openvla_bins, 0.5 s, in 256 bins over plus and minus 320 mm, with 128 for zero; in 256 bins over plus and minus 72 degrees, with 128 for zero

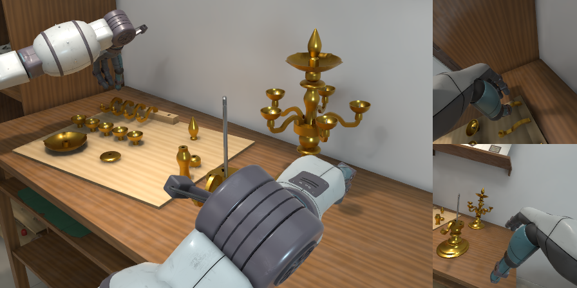R 105 107 675, 6 56 83, 64 -66 40, 119, tips 21 -14 152, 30 130 154, 6 130 155. L -353 -205 1757, 9 84 54, 80 26 -55, 26, tips 22 -34 153, 34 -81 154, 9 -81 154. Base. Camera 664, -3 -91 -42

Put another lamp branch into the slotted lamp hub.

128 128 128 128 128 128 255 128 128 128 128 128 128 128 128 128 127 136 134 128 126 127 56 128 128 128 128 128 128 128 128 128 128 128 128
